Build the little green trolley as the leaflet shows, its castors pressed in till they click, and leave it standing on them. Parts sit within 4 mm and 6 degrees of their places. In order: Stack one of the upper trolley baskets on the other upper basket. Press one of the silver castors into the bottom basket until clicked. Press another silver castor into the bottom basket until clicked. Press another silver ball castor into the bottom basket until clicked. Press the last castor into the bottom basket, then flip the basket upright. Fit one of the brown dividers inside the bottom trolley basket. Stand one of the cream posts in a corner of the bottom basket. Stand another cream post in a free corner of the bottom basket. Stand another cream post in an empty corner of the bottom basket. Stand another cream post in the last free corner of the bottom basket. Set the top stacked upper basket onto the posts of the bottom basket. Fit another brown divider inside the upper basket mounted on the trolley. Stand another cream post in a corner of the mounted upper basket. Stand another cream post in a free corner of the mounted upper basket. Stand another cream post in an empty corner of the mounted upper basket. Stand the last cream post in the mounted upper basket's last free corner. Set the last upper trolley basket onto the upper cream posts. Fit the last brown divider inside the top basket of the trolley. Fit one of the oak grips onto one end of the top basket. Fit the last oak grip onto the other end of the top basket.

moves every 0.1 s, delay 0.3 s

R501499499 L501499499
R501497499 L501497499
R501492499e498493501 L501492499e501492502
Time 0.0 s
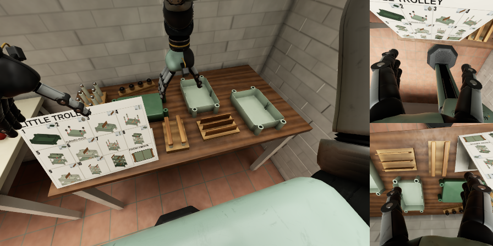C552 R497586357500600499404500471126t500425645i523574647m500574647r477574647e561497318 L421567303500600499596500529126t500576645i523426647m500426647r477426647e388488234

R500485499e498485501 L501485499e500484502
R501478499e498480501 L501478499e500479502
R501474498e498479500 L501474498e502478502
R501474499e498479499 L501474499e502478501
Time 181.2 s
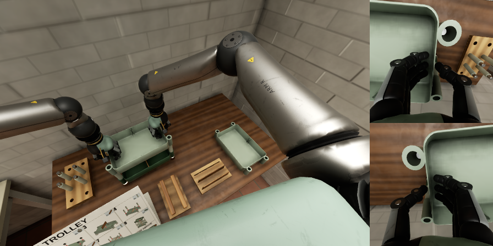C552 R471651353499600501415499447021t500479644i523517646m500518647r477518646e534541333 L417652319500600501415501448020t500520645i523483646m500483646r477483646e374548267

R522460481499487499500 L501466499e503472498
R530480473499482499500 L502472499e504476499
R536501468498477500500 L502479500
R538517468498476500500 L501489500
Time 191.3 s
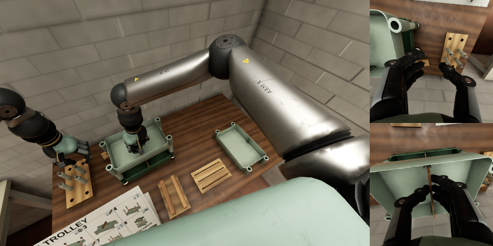C552 R449649328486599504415490448000t500490644i523506647m500507646r477507646e526546331 L396637307500600500415500448030t500524645i523478646m500477646r477477646e364539246

hold
R501501499499500500500
hold
hold
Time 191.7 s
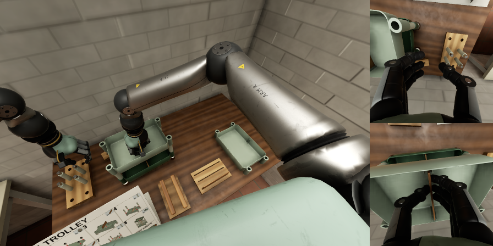C552 R449651328485599505415490448000t500490644i523506646m500507646r477507646e526548332 L396637307500600500415500448030t500524645i523478646m500477646r477477646e364539246

Li500499501m500500501r500499501
Lt500508503i500487503m500493503r500488503
Lt500524506i500463503m500476505r500463503
Lt500537504i500437492m500460502r500437492
Ri500493497r500495499 Lt500540498i500441485m500458497r500441485
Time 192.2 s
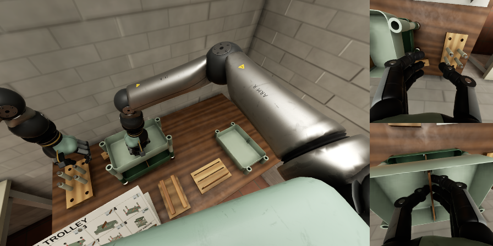C552 R449651328486599504415490448000t500490644i523506646m500507646r477507646e526548331 L396637307500600500415500448033t500526645i523474647m500475647r477474648e364539246

Lt500529496
Lt500520495i500486491r500484490
Li500489492r500491493
Li500491493r500493494
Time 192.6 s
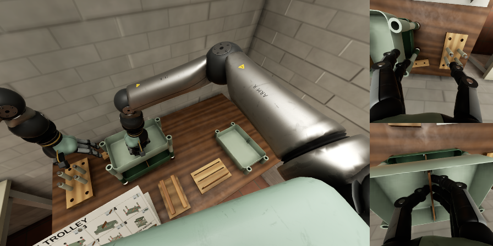C552 R449651328486599504415490448000t500490644i523506646m500507646r477507646e526548332 L396637307500600500415500448109t500561649i523413641m500434649r477412641e364539246

Rt500509496i500495497m500495498r500495498 L499500500t500501499m500501500r500494495
R501500499t500503499i500498499m500498499r500498499 L491504502500504500500t500496499m500505500
Rt500499500i500501500m500501500r500501500 L482509504500509500500t500493500m500508500
L472514507500514500500t500491499m500509499
